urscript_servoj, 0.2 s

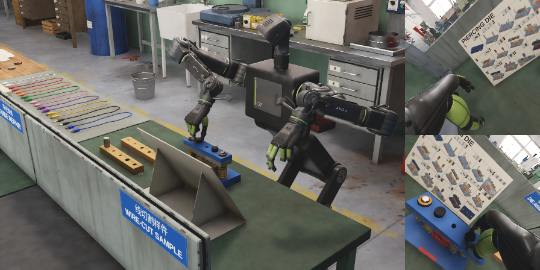R joints 121 28 -113 122 71 -67 94, 436 -47 145, 0 0 -100, 99 11 0, 10, tips 15 29 124, 15 65 125, 7 45 63, -10 42 57, -22 42 51. L joints 96 84 -73 114 81 -79 30, 438 396 210, 0 0 -100, -100 -1 0, 68, tips 15 -5 124, 24 -88 126, 6 -89 125, -10 -40 66, -21 -39 59. Torso joints 371. Base. Camera 1504 1343 939, -56 -72 -41, -78 63 -3
servoj([2.1180, 0.4819, -1.9729, 2.1285, 1.2401, -1.1766, 1.6348]) # right
rq_move(227) # right
set_thumb([0.015, 0.029, 0.124]) # right
set_index([0.015, 0.065, 0.125]) # right
set_middle([0.007, 0.045, 0.063]) # right
set_ring([-0.010, 0.042, 0.057]) # right
set_little([-0.022, 0.042, 0.051]) # right
servoj([1.6781, 1.4706, -1.2812, 1.9819, 1.4169, -1.3729, 0.5279]) # left
rq_move(74) # left
set_thumb([0.015, -0.005, 0.124]) # left
set_index([0.024, -0.088, 0.126]) # left
set_middle([0.006, -0.089, 0.125]) # left
set_ring([-0.010, -0.040, 0.066]) # left
set_little([-0.021, -0.039, 0.059]) # left
set_torso([0.371])
set_base([0.000, 0.000, 0.0000])

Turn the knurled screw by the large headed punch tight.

servoj([2.1286, 0.3207, -1.9702, 2.0422, 1.3524, -1.4229, 2.0338]) # right
rq_move(255) # right
set_thumb([0.016, 0.040, 0.121]) # right
set_index([0.016, 0.057, 0.123]) # right
set_middle([0.007, 0.044, 0.063]) # right
set_ring([-0.010, 0.043, 0.056]) # right
set_little([-0.021, 0.041, 0.051]) # right
servoj([1.6776, 1.4689, -1.2816, 1.9822, 1.4158, -1.3728, 0.5299]) # left
rq_move(75) # left
set_index([0.024, -0.089, 0.125]) # left
set_base([0.000, 0.000, 0.0001])
